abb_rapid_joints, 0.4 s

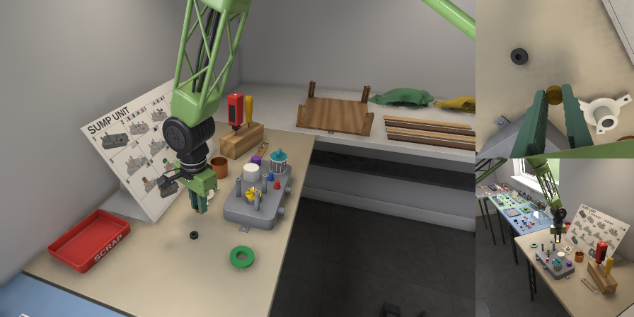R joints -10 53 106 -1 22 -78, 838 134 31, 0 0 -100, 100 -3 0, 20. Torso joints 761. Camera 387 480 546, 56 -63 -53, -75 -66 -2
MoveAbsJ [-9.8,52.6,105.6,-0.6,21.8,-78.0], vmax, fine, tool0;
g_MoveTo 20.3;
Set_torso [761.2];

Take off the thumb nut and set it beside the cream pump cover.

MoveAbsJ [-9.8,53.6,105.6,-0.6,20.8,-78.0], vmax, fine, tool0;
g_MoveTo 11.4;
